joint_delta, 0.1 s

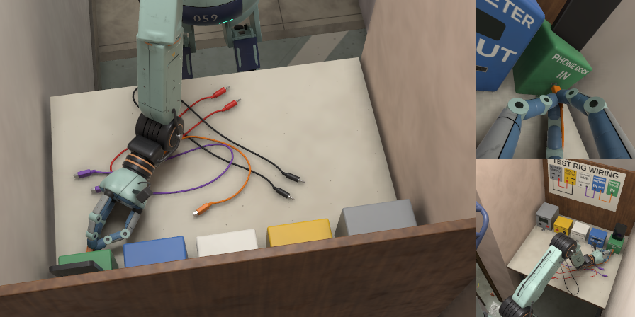R joints 18 51 104 -159 60 -106, 624 -298 42, 78 -59 -21, -55 -81 20, 0, tips 0 -4 144, 9 4 146, -10 3 147. Torso joints 266. Base. Camera 1126 -98 1328, -44 6 -90, 16 99 -1

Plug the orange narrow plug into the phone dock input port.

R504497509493507505500t500502499i492497496m509498496 B500500500
